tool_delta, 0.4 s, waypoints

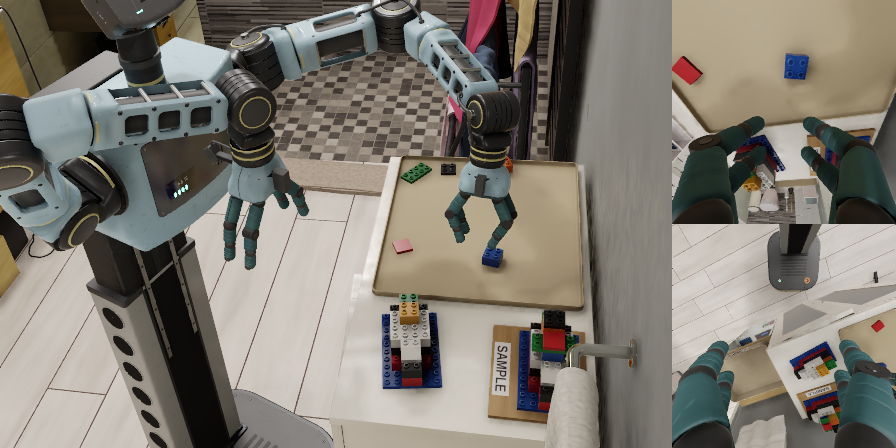R -166 777 919, 0 100 0, 55 0 83, 112, tips 19 -66 131, 19 66 131, -19 66 131, -19 -66 131. L 169 951 1077, -10 96 -25, 93 1 -36, 39, tips 19 27 131, 19 -28 131, -19 -28 131, -19 27 131. Base. Camera 1062, -5 64 76, 100 8 0

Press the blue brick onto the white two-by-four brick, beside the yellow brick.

R500500500 L549513539501501509499t500500500i500501500m500500500r500500500 B500500500
